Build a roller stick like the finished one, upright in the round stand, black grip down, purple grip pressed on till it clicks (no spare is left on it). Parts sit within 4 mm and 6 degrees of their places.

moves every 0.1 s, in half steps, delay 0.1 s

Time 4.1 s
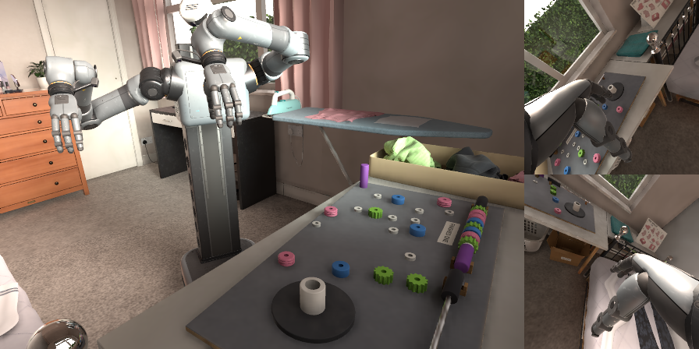C520 R363553483500600500533499406096t517487622i529606623m506607625r482607621e328550578 L464538462500600500468500595096t517513622i529394623m506393625r482393621e525498542

R503498500 L503500500 B500500462
B500500472
R503498498 B500500481
R503500498 L504500499 B500500490
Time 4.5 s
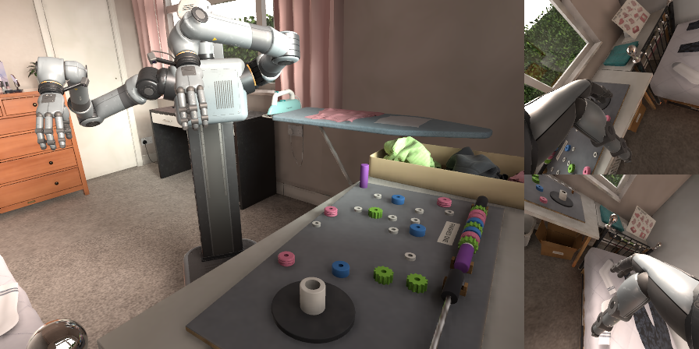C520 R351552491500600499524499403096t517487622i529606623m506607625r482607621e325550589 L449538460500600500477500597096t517513622i529394623m506393625r482393621e519498534

L504500499 B502500497
B510500500
B520500501
R503502493 B531500500
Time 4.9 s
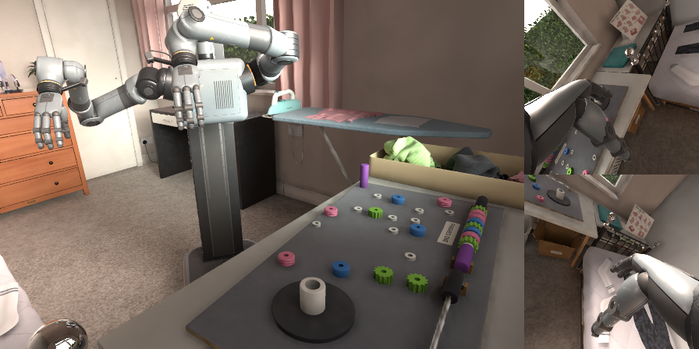C520 R351552488500600499523499403096t517487622i529606623m506607625r482607621e326550586 L450537457500600500477500597096t517513622i529394623m506393625r482393621e520498530

B540500500
B548500500
B555500500
B560500499
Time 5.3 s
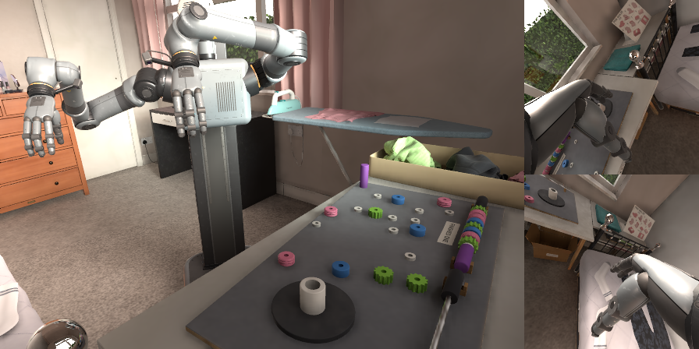C520 R356552467500600499523499403096t517487622i529606623m506607625r482607621e330550566 L455538436500600500477500597096t517513622i529394623m506393625r482393621e524498510

B564500499
B566500499
B565500500
B563500500
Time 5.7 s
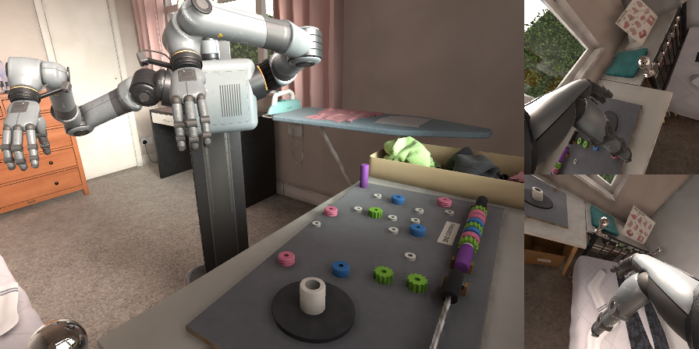C520 R363553439500600500523500403096t517487622i529606623m506607625r482607621e337550538 L462538408500600501478499597096t517513622i529394623m506393625r482393621e531498482

B560500499
B555500499
B549500499
B540500500
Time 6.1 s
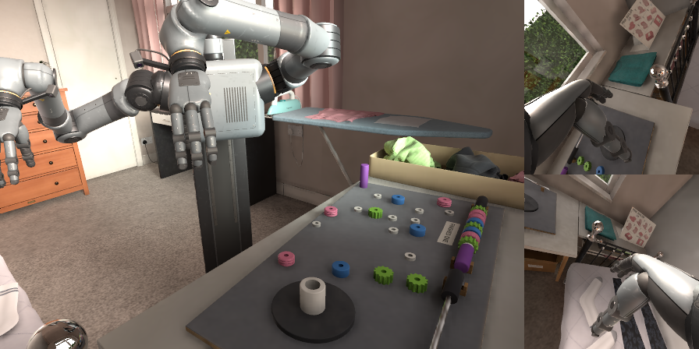C520 R368553415500600500523500403096t517487622i529606623m506607625r482607621e343550514 L467538383500600501478499597096t517513622i529394623m506393625r482393621e536498458

B531500500
B521500500
B511500500
hold
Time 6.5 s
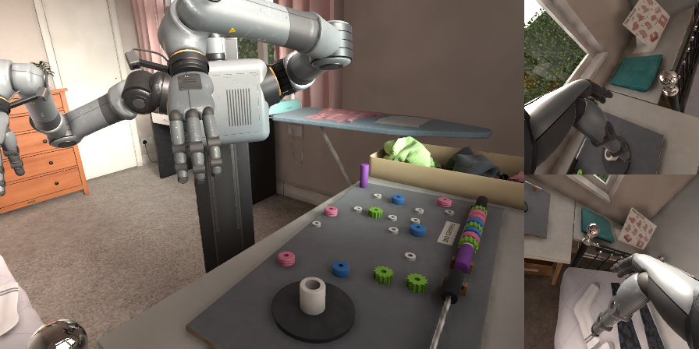C520 R371553405500600500523500403096t517487622i529606623m506607625r482607621e345550504 L469539373500600501478499597096t517513622i529394623m506393625r482393621e539498448

hold
hold
hold
hold
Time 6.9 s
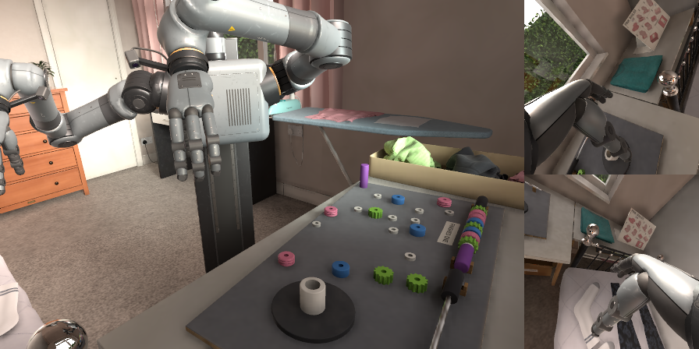C520 R370552406500600499523499403096t517487622i529606623m506607625r482607621e345550504 L469538374500600500478500598096t517513622i529394623m506393625r482393621e538498448

hold
L497500502500500503500
L490504507503500510500
L483510510506500518500
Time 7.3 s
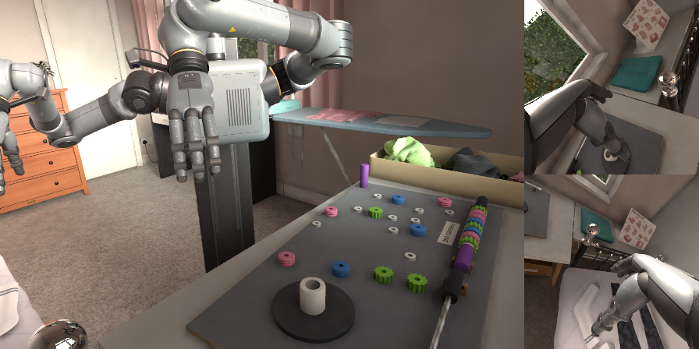C520 R371552406500600500523499403096t517487622i529606623m506607625r482607621e345550504 L468539375497600501478498597096t517513622i529394623m506393625r482393621e539499448

L476516515508502529500
L468516521511500539500e526524501
L460510526514498547500e531526505
L455504533518496556500e536540506
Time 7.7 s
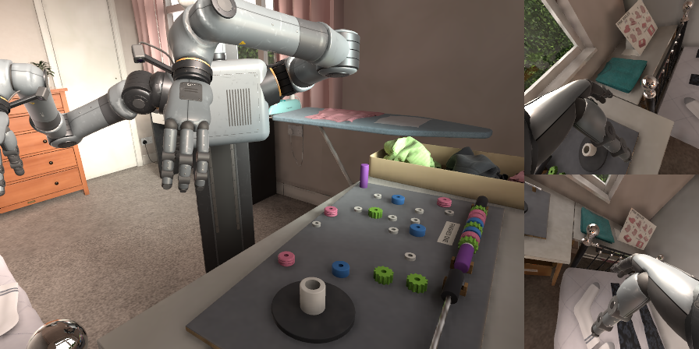C520 R371552405500600500523500403096t517487622i529606623m506607625r482607621e345550504 L460541379470595509480484597096t517513622i529394623m506393625r482393621e544505448

L452494537522492565500e540548508
L458478538525488573500e547552513
L467460536531484581500e550558518
L479440532537480589500e551566523
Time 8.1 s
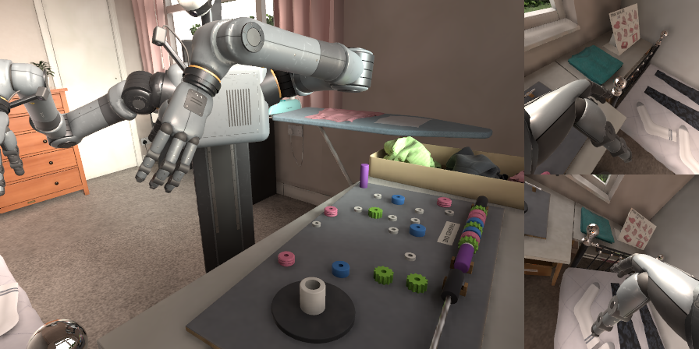C520 R371552405500600500523500403096t517487622i529606623m506607625r482607621e345550504 L449536388424562520488457589096t517513622i529394623m506393625r482393621e554516451

L497422527543476594500e556572533
L523410515550470597500e556570541
L554402500556466602500e555574549
L585402485560464604500e555574559
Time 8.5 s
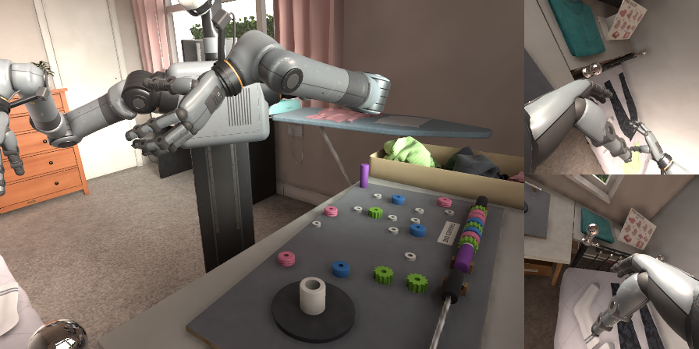C520 R371552405500600500523500403096t517487622i529606623m506607625r482607621e345550504 L452514391401488509514427567096t517513622i529394623m506393625r482393621e566531459

L619414473568462604500e555570569
L649434464573462608500e551568577
L674462458576460608500e548564587
L693496457580458608500e541558591
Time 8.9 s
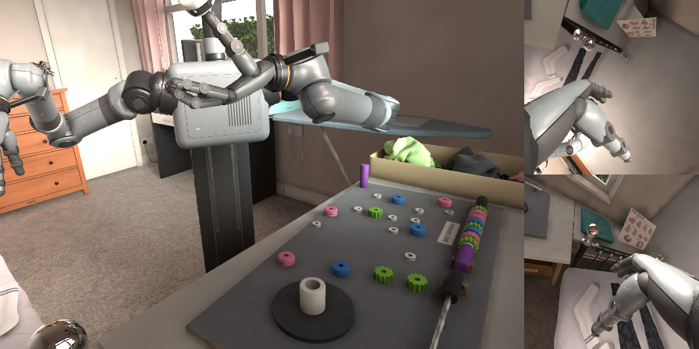C520 R371552405500600500523500403096t517487622i529606623m506607625r482607621e345550504 L485497382442430458560428536096t517513622i529394623m506393625r482393621e578544476

L699532465583458608500
L682552479582462611500
L629534494579476623500e507538554
L564500503573494635500e485540511
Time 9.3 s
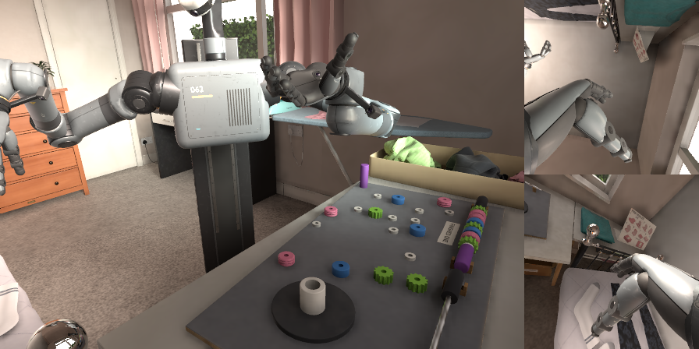C520 R371552405500600500523500403096t517487622i529606623m506607625r482607621e345550504 L525505375513455411595480524096t517513622i529394623m506393625r482393621e584552493

L523486511569504640500
L527494517567502634500
L568518523568494621500
L605542530567484610500
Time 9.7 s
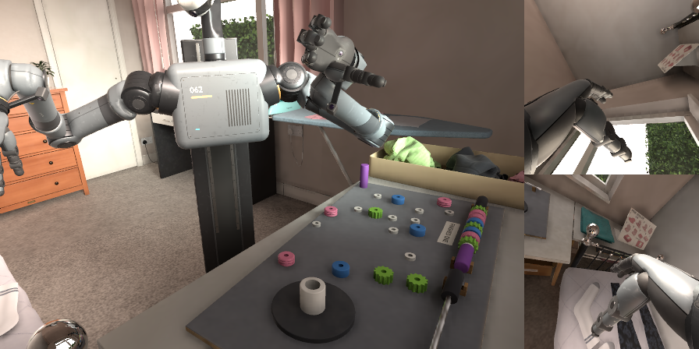C520 R370553405500600500523500403096t517487622i529606623m506607625r482607621e345550504 L534508378522528407574557535096t517513622i529394623m506393625r482393621e581558493

L614552541564478599500
L599552552560478590500e516500553
L576546561555478583500e517496554
L558538567552478576500e515492548
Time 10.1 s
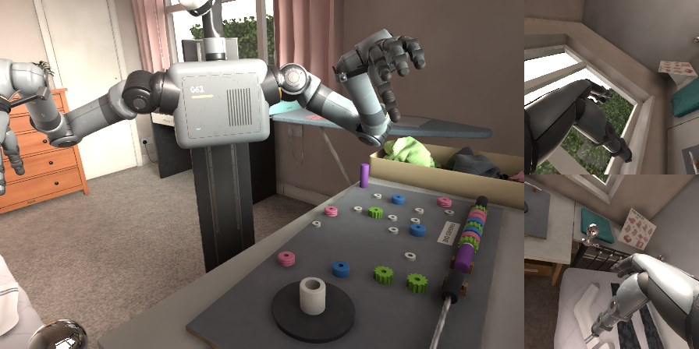C520 R371552405500600500523500403096t517487622i529606623m506607625r482607621e345550504 L555521390496575434518566573096t517513622i529394623m506393625r482393621e584559504

L540532570548480567500e512490541
L530530569547482558500e512490543
L524544567547484548500e512486543
L518570559548488532500e515480551
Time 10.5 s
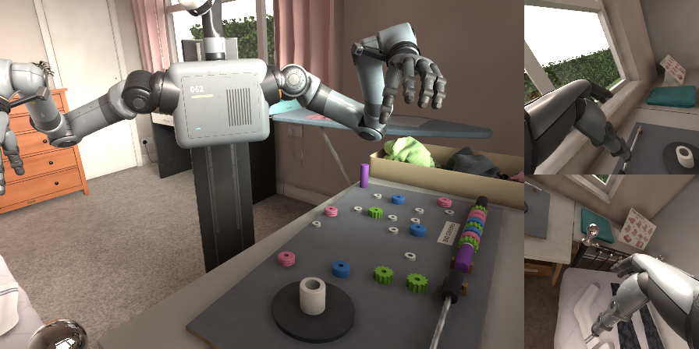C520 R371552405500600500523500403096t517487622i529606623m506607625r482607621e345550504 L561530406466586461483535592096t517513622i529394623m506393625r482393621e586557515

L514590547546494516500e515474551
L512592538539498506500e512470543
L512580533532500504500e509474536
L509564530528500505500e507478527
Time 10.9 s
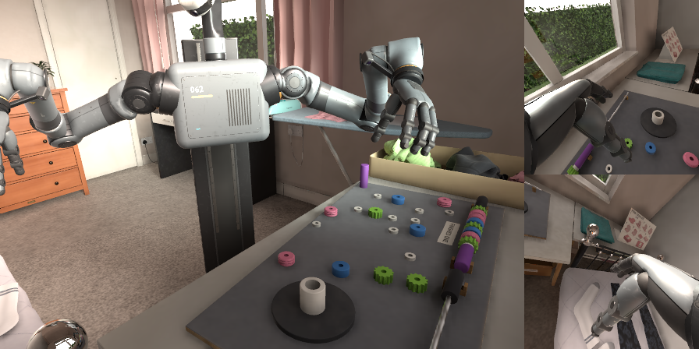C520 R371552405500600500523500403096t517487622i529606623m506607625r482607621e345550504 L564549416459590487478504597096t517513622i529394623m506393625r482393621e588552525

L506548525521498502500e505482521
L503534518516498501500e503488515
L501520512508500501500e501492509
hold
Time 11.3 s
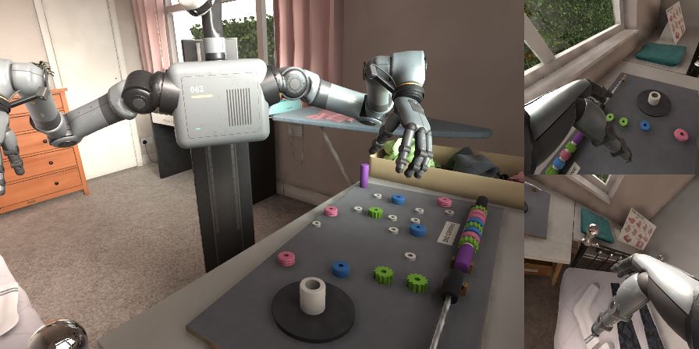C520 R371552405500600500523500403096t517487622i529606623m506607625r482607621e345549504 L565557421458591498477492597096t517513622i529394623m506393625r482393621e589549528

hold
L500500500
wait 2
Lr500505501
Lr502527499
Lr505559478
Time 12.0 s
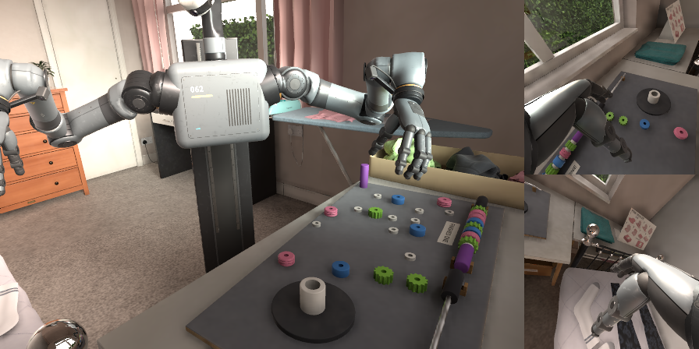C520 R371552405500600500523500403096t517487622i529606623m506607625r482607621e345549504 L565557421458591498477492597096t517513622i529394623m506393625r482396622e589549529

Lr504560453
Lr502538451
Lr500512468
hold
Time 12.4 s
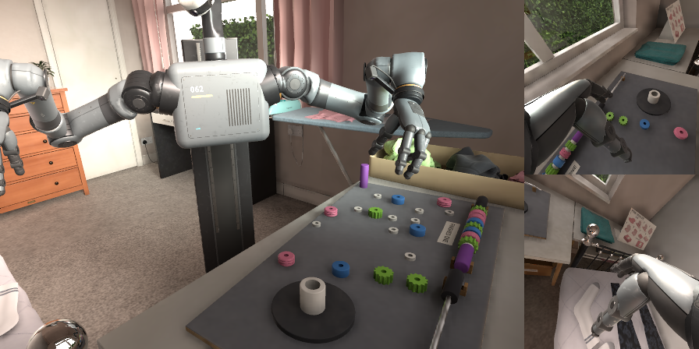C520 R371552405500600500523500403096t517487622i529606623m506607625r482607621e345549504 L565557421458591498477492597096t517513622i529394623m506393625r487460576e589549529

Lr500500494
hold
Rm500487500r500495501
Rm500461491r502473499
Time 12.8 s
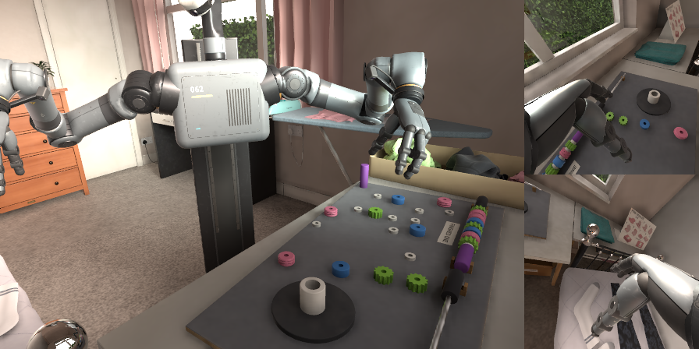C520 R371552405500600500523500403096t517487622i529606623m506607625r482607621e345549504 L565557421458591498477492597096t517513622i529394623m506393625r487460567e589549529

Ri500499500m500443469r505441478
Rm500451455r504440453
Rm500474460r502462448
hold
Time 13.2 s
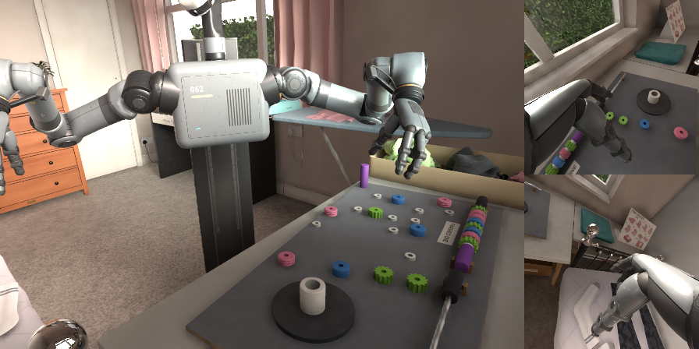C520 R371552405500600500523500403071t517487622i529605624m506545583r487541581e345549504 L565557421458591498477492597096t517513622i529394623m506393625r487460567e589549529

Rm500499492
Rm500500497r500500496
R506502498t500504501i499491501 L500502497502498499500t500496501i500504501m500504500
R521508495502496499500t500510502i499485502 L500510490501496494500t500490502i499509501m500510500
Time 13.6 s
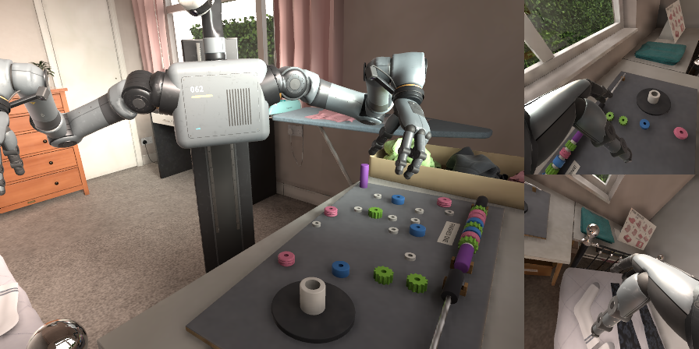C520 R371552405500600500523500403071t517487622i529605624m506544575r487540567e345549504 L565557421458591498477492597096t517513622i529394623m506393625r487460567e589549528

R542516490504492495500t500511502i499484498 L500520480502490489500t500489502i499511501m500512500
R569528483506490491500t500511501i499487492 L501534464504484482500t500488501i499512500m500512500
R590536477509486489500t500510496i499488486 L502546454505480476500t500489500i499512500m500512500
R600538475509484489500t500510493i499489487 L501552450505476472500t500490500i499512500m500512500
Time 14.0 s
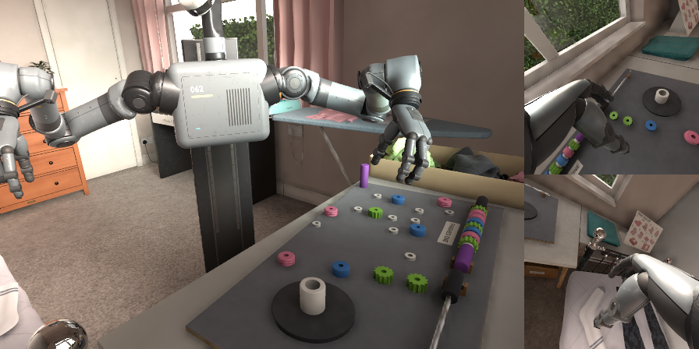C520 R383557403505600503529502404048t517500624i527585620m506544575r487540567e344548498 L565563415468595497467492594076t517500624i528408625m506406625r487460567e591545523

R600538475509484489500t500511487i499490492 L503552449505476472500t500490500i499512500m500512500
R600538475509484489500t500511487i499490497 L503552449505476472500t500489500i499505500m500511500
R600538475508486487500t500510490i500497499e499466437 L500554448505476472500i500505500m500505500
R602538474508486487500t500510495i500496499e502470434 L500554448505476472500t500498500i500503500m500504500
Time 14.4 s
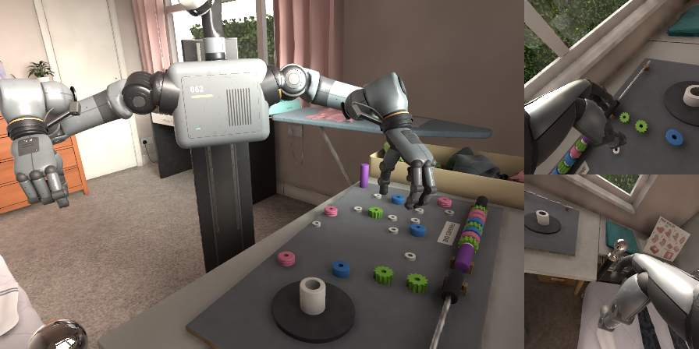C520 R405565397511599512541506409027t517514611i526572609m506544575r487540567e343541485 L566575404489599497450497586051t517487624i527420625m506421625r487460567e590547509

R601538476508484487500t500500501i500498499 L500554448506476474500t500498500
R602538478508484487500t500501499i499494498m500500498r500500498 L501554447507476473500m500503500r500500499
R603540485508484487500t500502499i500499500m500499500r500501500 L500554446506476471500t500500499i500501500m500501500
R604538497508486487500r500500501 L500554448505476472500t500499500i500502500m500501500
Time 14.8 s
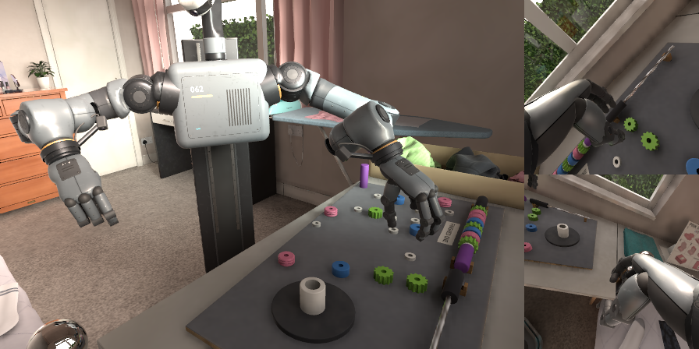C520 R428574393518596521552509415021t517518609i526568608m506544574r487540566e347540469 L568587392510599503435505575045t517485624i526422625m506424625r487460567e582553491

R604536514506488488500t500503499i500499500r500500501 L500554448505478472500i500501500m500499500
R600532536504492492500t500501500i500501501 L501552450506478474500r500500501
R595530553501496494500i500499500m500501500 L501546457505480476500
R590526563499496496500t500502500i500501500 L501534470503486483500
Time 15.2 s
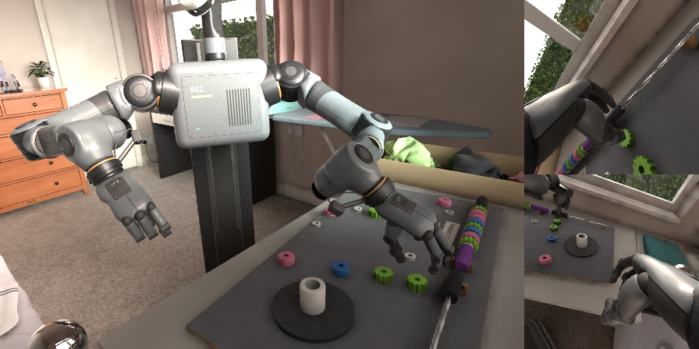C520 R450582398522594527559509420017t517522607i526568609m506543575r487540567e354550460 L568599381529595510424516563044t517484624i526424625m506423625r487460567e569557475

R585524570500496497500i500501500 L500520483500492490500
R583524574502498496500t500501500
R581524575502498496500
R581524575 L500500500500500500500
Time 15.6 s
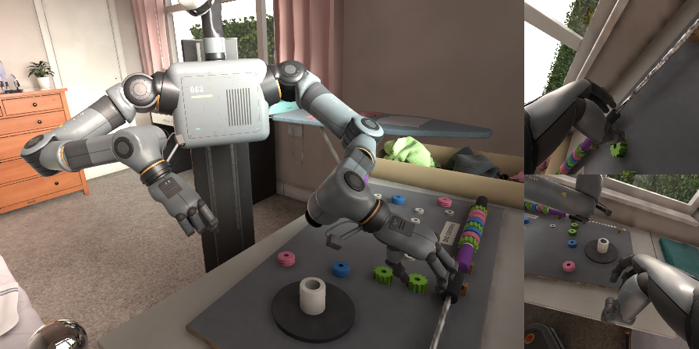C520 R469587414523593529561509421016t517524607i526569609m506544575r487540567e362560457 L569602378535593513422521559044t517484624i526424625m506423625r487460567e566558471

R580524573502496499500 L500500500
R581524572
R581524572500498497500
R580524573502498496500
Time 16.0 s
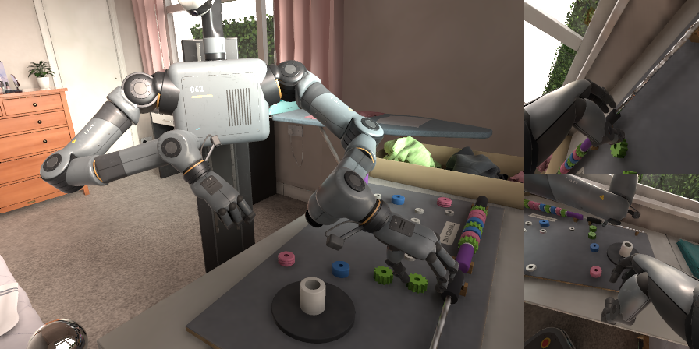C520 R486593430523593530563509423016t517524607i526569609m506544575r487540567e375571455 L569602378535593513422521559044t517484624i526424625m506423625r487460567e566558471

R580524573503496498500
R580524573502496499500
R580526573500498497500
R580524573500498497500
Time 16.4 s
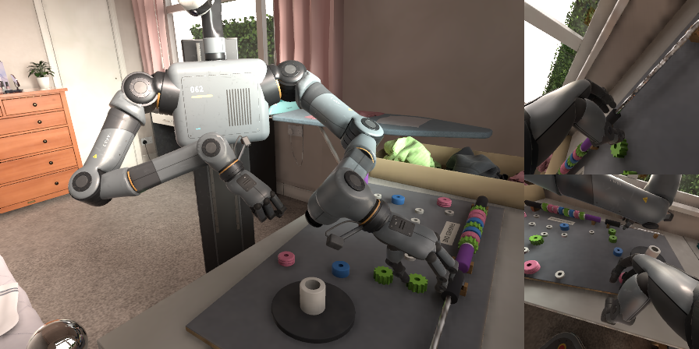C520 R504598446524592532565509424016t517523607i526569609m506544575r487540567e391581455 L569602378535593513422521559044t517484624i526424625m506423625r487460567e566558471

R579524572500496497500
R577524570502496496500e574522511
R568520564e567516511
R550514545
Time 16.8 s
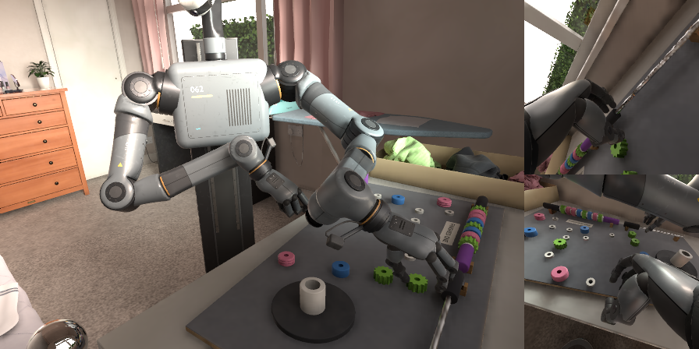C520 R522604462525591533567509426016t517523607i526569609m506544575r487540567e408587458 L569602378535593513422521559044t517484624i526424625m506423625r487460567e566558471

R529508526502498499500
R511504512
hold
hold
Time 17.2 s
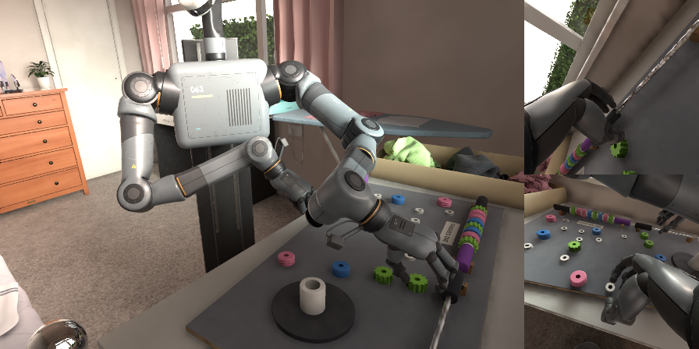C520 R527605467525591534567509427016t517523607i526569609m506544575r487540567e412587459 L569602378535593513422521559044t517484624i526424625m506423625r487460567e566558471

hold
R500500500
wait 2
L510502500
L524506500
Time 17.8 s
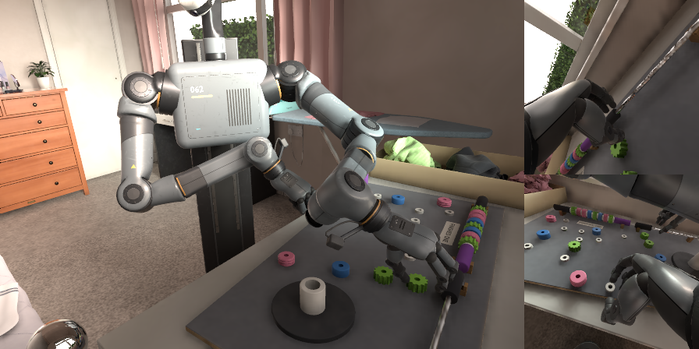C520 R527605467525591534567509427016t517523607i526569609m506544575r487540567e412587459 L569602378535593513422521559044t517484624i526424625m506423625r487460567e566558472

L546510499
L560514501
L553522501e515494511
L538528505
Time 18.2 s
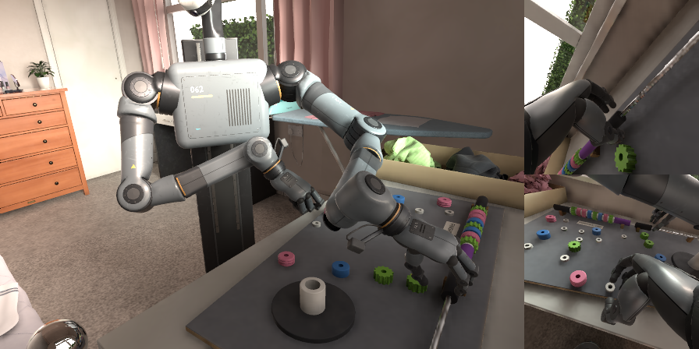C520 R527606467525591534567509427016t517523607i526569609m506544575r487540567e412588459 L580606378535593513422520559044t517484624i526424625m506423625r487460567e569557474

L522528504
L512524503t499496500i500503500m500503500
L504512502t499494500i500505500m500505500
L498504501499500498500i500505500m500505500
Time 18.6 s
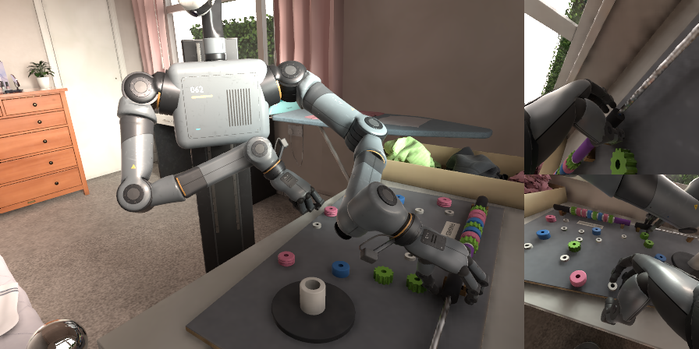C520 R527605467525591534567509427016t517523607i526569609m506544575r487540567e412588459 L584611378535593513422521559039t517481624i526426625m506425625r487460567e569558475

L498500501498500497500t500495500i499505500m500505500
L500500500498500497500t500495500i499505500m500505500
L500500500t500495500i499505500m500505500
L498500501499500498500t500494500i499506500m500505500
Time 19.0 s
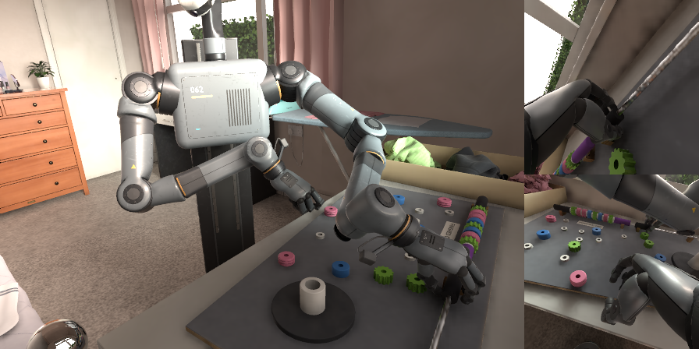C520 R527605467525591534567509427016t517523607i526569609m506544575r487540567e412588459 L584611378536592512423523559027t516476624i525432625m506431625r487460567e569558475

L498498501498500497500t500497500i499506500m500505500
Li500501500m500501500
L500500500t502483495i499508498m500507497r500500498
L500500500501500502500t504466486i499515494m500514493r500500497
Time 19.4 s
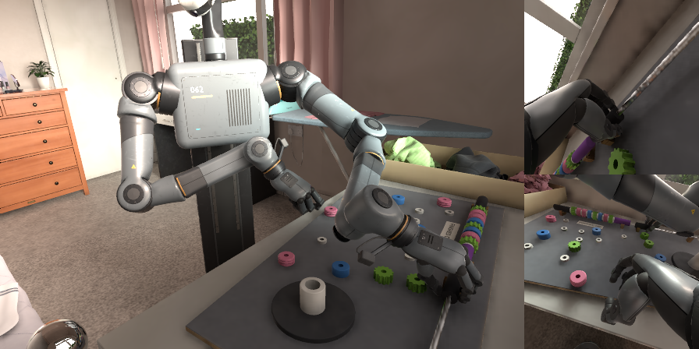C520 R527605467525591534567509427016t517523607i526569609m506544575r487540567e412588459 L584611378538592511423525559023t516474624i525435625m506434625r487460567e569559475

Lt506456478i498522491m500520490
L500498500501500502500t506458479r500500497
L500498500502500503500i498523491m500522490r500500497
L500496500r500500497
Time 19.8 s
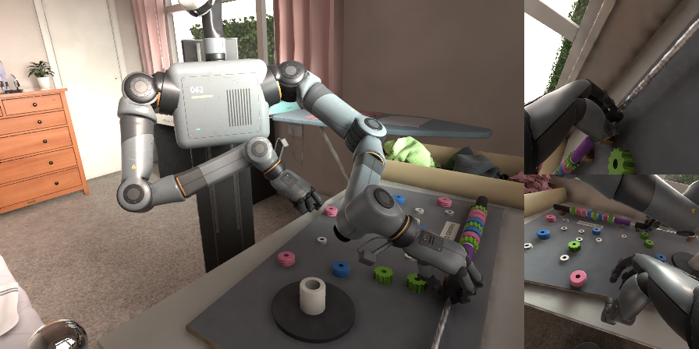C520 R527605467525591534567509427016t517523607i526569609m506544575r487540567e412588459 L584611378536593512422522559020t516471623i525435625m506434624r487460562e569558475

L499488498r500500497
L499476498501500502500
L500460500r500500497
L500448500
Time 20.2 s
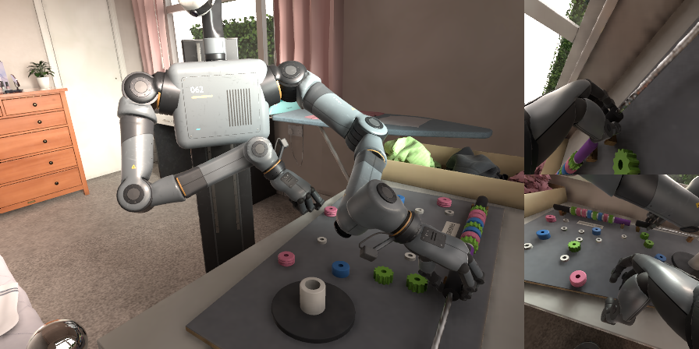C520 R527606467525591534567509427016t517523607i526569609m506544575r487540567e412588459 L584607378535593513422521559020t516471623i525435625m506434624r487460560e570557475

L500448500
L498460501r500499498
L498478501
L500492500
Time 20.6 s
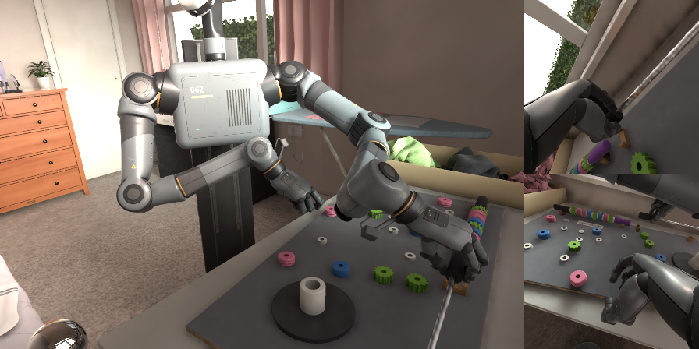C520 R527605467525591534567509427016t517523607i526569609m506544575r487540567e412588459 L584598378535593513422521559020t516471623i525435625m506434624r487459557e572555475

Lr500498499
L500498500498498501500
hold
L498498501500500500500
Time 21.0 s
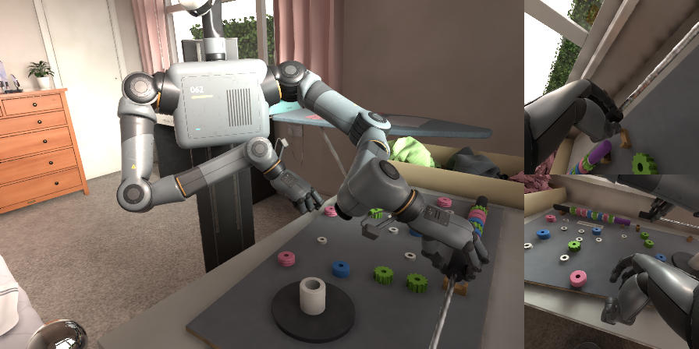C520 R527605467525591534567509427016t517523607i526569609m506544575r487540567e412588459 L584598378534593513422521559020t516471623i525435625m506434624r486457556e571555475

R500500500500502500500
R502500489500506500500 L493496500499504506500
R502498476500512500500 L488494501495506511500e514494512
R506498457500520500500 L480488502491510519500
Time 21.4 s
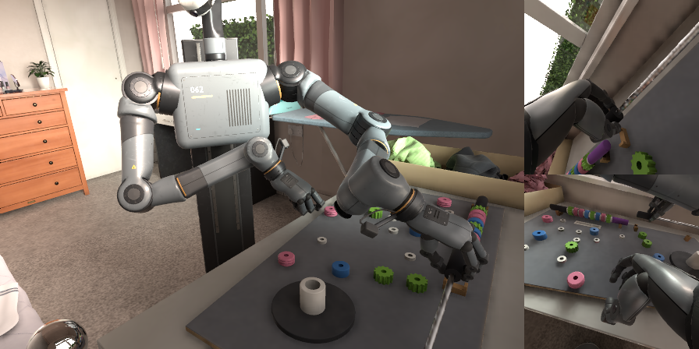C520 R528605464527591533564509423016t517523607i526569609m506544575r487540567e412588459 L582598378531594511423519560020t516471623i525435625m506434624r486457556e573554476

R508498440499528498500 L470486502488514528500
R510498431498534501500 L464484501488516531500
R509498434498532501500 L465484503488518531500
R508498450499524498500e515496497 L464484501486518532500
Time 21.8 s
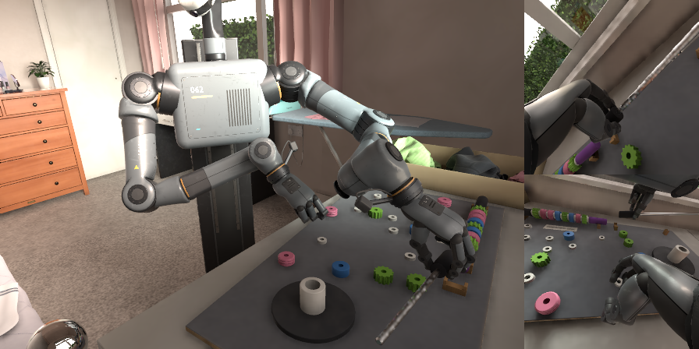C520 R530605450533591526545509411016t517523607i526569609m506544575r487540567e416588460 L574595378510599500428508569020t516471623i525435625m506434624r486457556e577555483

R504498468500516500500 L467484502486516532500
R501498484500508500500 L464484501488516531500
L464484501488518531500
L466486500486518532500
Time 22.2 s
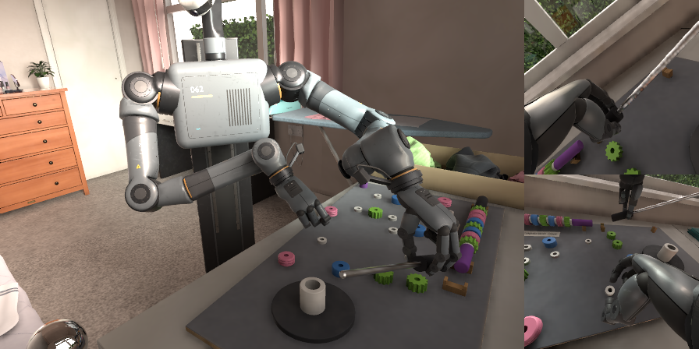C520 R531605445536590523538509408016t517523607i526569609m506544575r487540567e417588460 L565592378486599491437498577020t516471623i525435625m506434624r486457556e580556490

L467486502486518532500
L467486502488518531500e509502523
L466488500488516531500e507502520
L464488499488516531500
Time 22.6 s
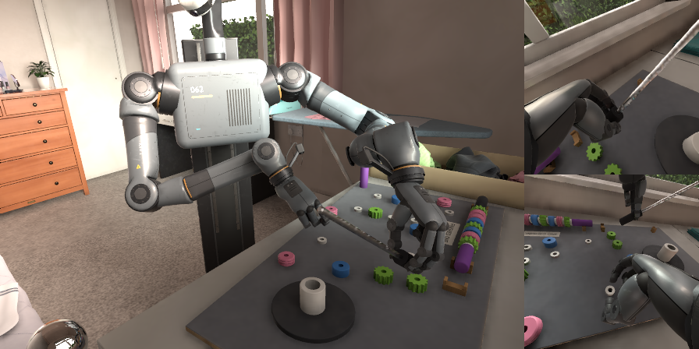C520 R531605445536591523538509408016t517523607i526569609m506544575r487540567e417588460 L557589378461591485449492585020t516471623i525435625m506434624r486457556e582557495

L464488501488518531500
L464488501486518532500
L466490500487516534500
L464488499488516531500
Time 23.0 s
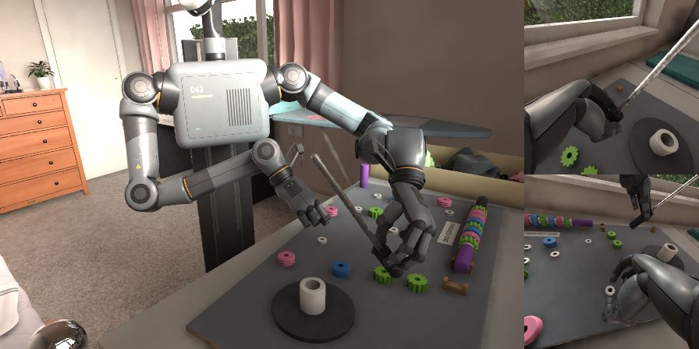C520 R531605445536591523538509408016t517523607i526569609m506544575r487540567e417588460 L548587378438577483463490592020t516471623i525435625m506434624r486457556e581560498

L464490499488518531500
L464490499488518531500
L463490500488516531500
L463490500488518531500
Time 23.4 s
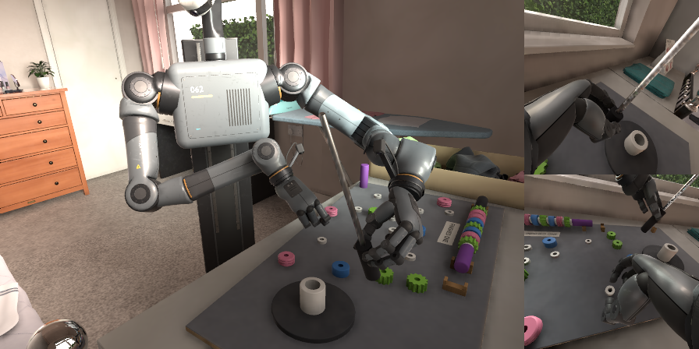C520 R531605445536591523538509408016t517523607i526569609m506544575r487540567e417588460 L540584377420559486477492597020t516471623i525435625m506434624r486457556e579564498

L462490498488518531500
L463490497488516531500
L464492499489516530500
L473492500492512523500
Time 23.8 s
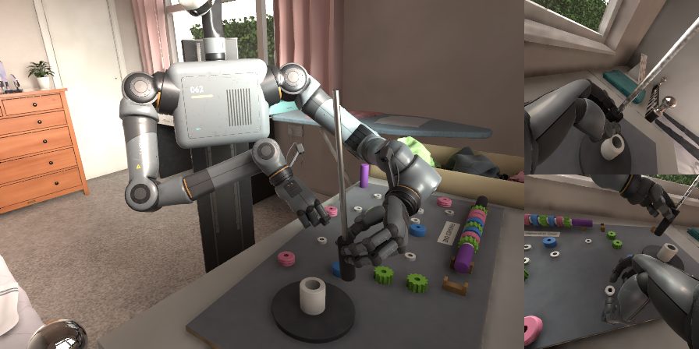C520 R531605445536591523538509408016t517523607i526569609m506544575r487540567e417588460 L531581377408537493491497600020t516471623i525435625m506434624r486457556e572570495

L483492500493508515500
L493496500
hold
hold
